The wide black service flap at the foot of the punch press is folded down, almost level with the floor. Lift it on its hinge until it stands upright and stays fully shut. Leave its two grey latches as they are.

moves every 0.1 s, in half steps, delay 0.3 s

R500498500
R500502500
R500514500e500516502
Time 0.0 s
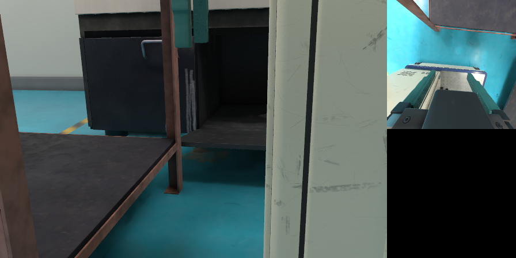C516 R497509365500600499523501597080e504357378

R500530500e502530500
R502542500e500544502
R502550500e492554517
R502552500e492554517
R500548500e496550507
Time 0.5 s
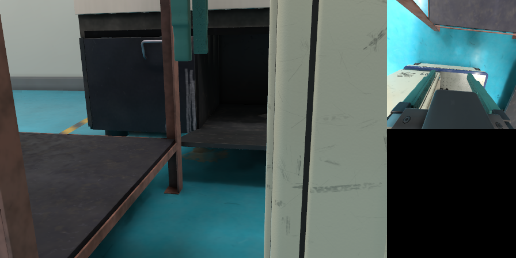C516 R496515365500600499523501597080e504363378

R500540500e500542498
R500536500e502538498
R500538500e500540500
R500538500e500538498
R500538500e500538498
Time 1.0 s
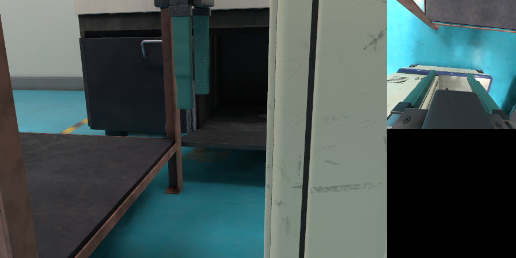C516 R497527365500600499523501597080e502375380

R500538500e502540500
R502534500e507534489
R502520500e511518480
hold
hold
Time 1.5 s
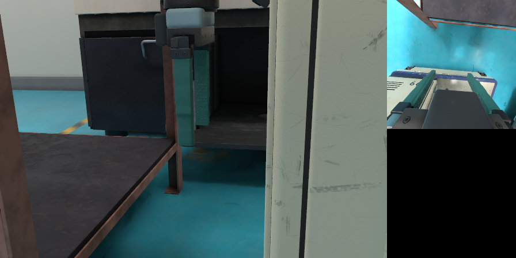C516 R497538365500600499523501597080e503386380

hold
hold
R503510521506500499460e492512519
R508520545513500497460e485524540
R512530566517500496460e479536557
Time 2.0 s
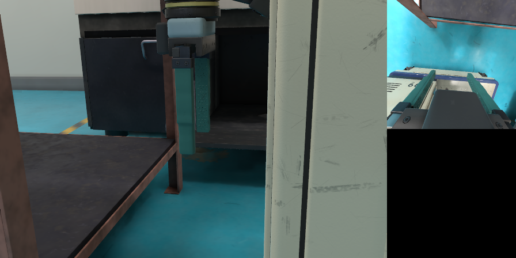C516 R497539365500600500523500597080e504386378

R514536581522500495460e474544550
R518542592524500493460
R519542599526500494460
R518544601528500494460
R518544602528500494465
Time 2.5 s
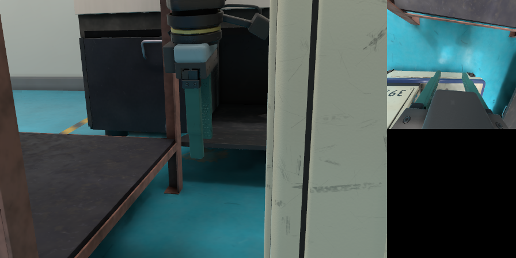C516 R500547383504599516522483596044e498396389

R520542601528500494500
R520542603530498494500
R518542602530498493500e470574514
R518542601528500492500
R521544599528500494500
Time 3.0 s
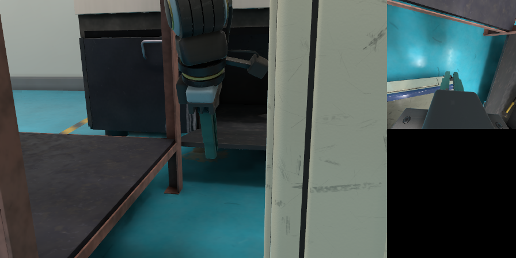C516 R505561413510590543520456587000e490413393

R518542601528500494500
R518540601528500494500
R519540599528500494500
R519540599528500494500
R519540599528498492500
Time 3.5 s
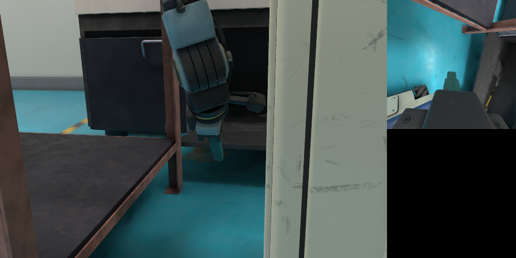C516 R509572441515575564517434573000e484434396

R519540599528498492500
R519540599528500494500
R519538597528500494500
R520538593526498494500
R518538584519500496500
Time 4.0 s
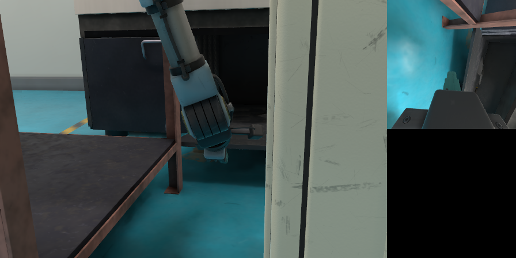C516 R514584468519555581512416553000e483460400

R514534573511500498500
R511526558
R509518541
R505510522
hold
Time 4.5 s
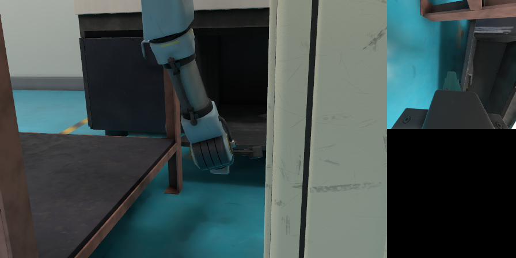C516 R518592487521544588510410543000e489479408

hold
hold
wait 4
R503502513
R507508530
R511514541
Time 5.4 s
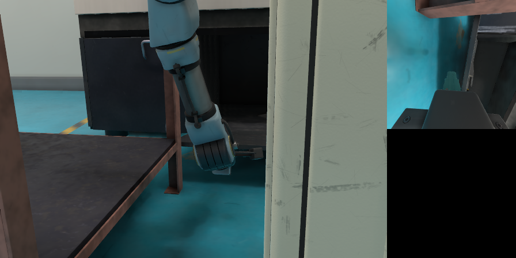C516 R518594490520544587510410543000e490481409

R512518546
R512514548
R511508543
R507490532
R506470520
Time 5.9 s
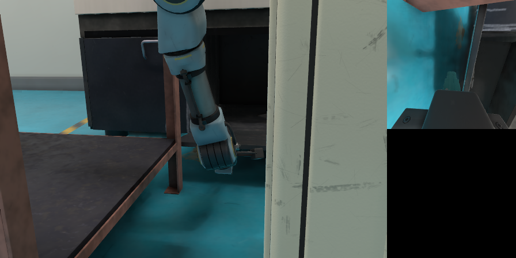C516 R521597501521544588510410543000e495485416

R501450513
R504438511
R505408524
R506398530
R507390541
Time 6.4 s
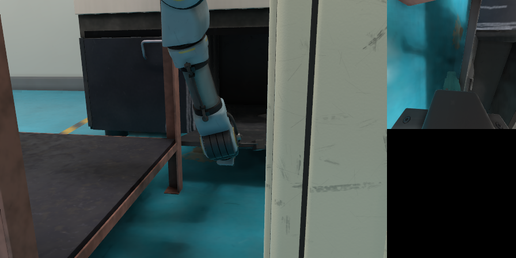C516 R522589506520545587510411544000e494479419

R509386549
R513384560
R515386569
R517388580
R519394590
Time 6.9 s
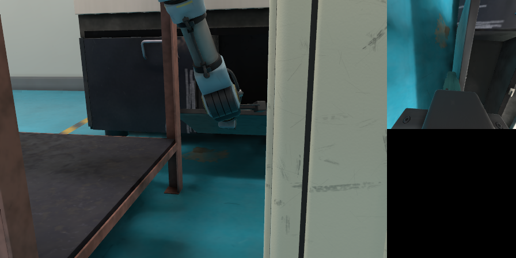C516 R524567514520545587510411544000e492459422

R522400601
R523410606
R524422612
R525430616
R524444612
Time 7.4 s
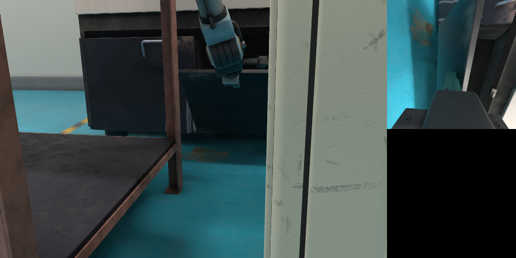C516 R528544532521546586510411545000e498441431

R525456608
R522468601
R522476595e543520547
R518484582e542520542
R515490569e533526534
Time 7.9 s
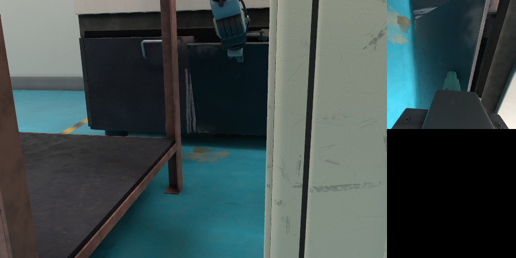C516 R535530561521544587510410543000e508439442

R512494554
R509498543
R506500530
R502500519
R496500491
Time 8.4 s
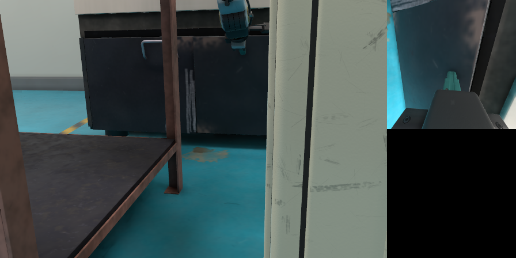C516 R538528575520544587510410543000e515445450

R492502474
R493502476
hold
hold
hold
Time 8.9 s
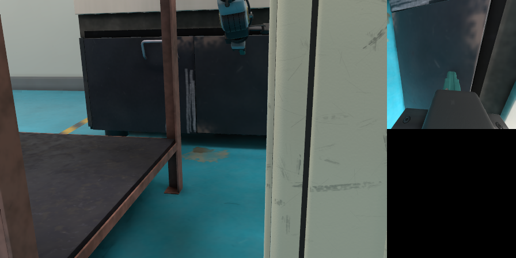C516 R537529573520544588510410543000e514444449

R503496507
R505496515
R506498520
R503498521
R506496520
R504496517
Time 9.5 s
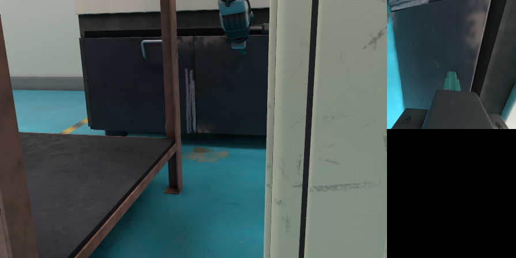C516 R538528576520544588510410543000e515446450

hold
R503498515
hold
hold
hold
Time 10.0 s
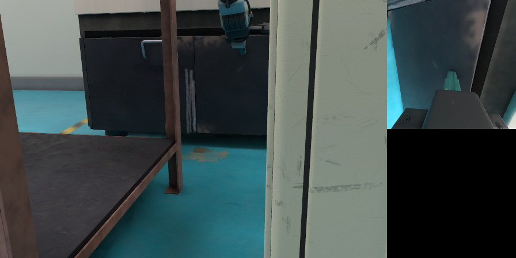C516 R538528577521544587510410543000e515448450

R500496498
R495496476502498500540
R487494448500500500540
R480488426500500500540
R479480413500500500540e472432461
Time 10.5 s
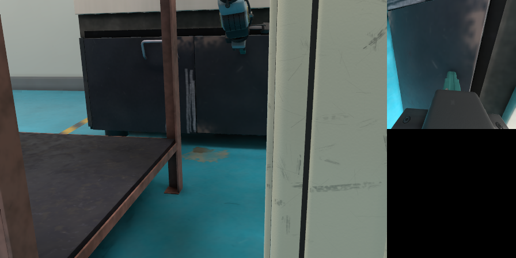C516 R538528574520543588510410542003e515446450

R478474407500500500540e471430455
R477470411500500500540
R481472420500500500540
R485476437500500500537
R490482455
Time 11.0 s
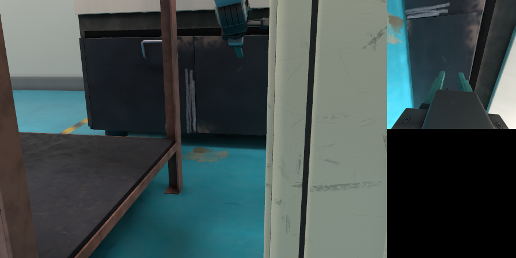C516 R533523553520543588510410542043e507429438

R495488476
hold
hold
hold
hold
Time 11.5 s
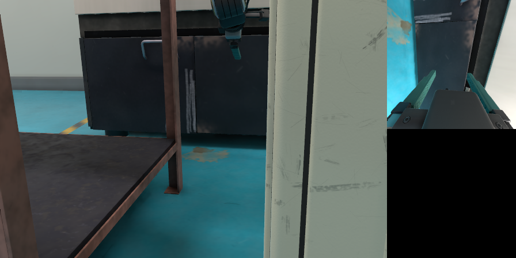C516 R531519543520543588510410542080e504423432

hold
hold
hold
hold
hold
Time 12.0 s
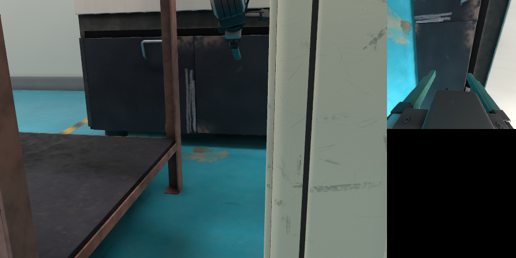C516 R530519543520544588510410542080e503423432

hold
hold
hold
hold
hold
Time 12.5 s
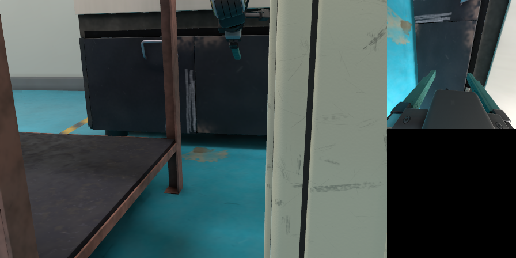C516 R530519543520544588510410542080e504423432

done
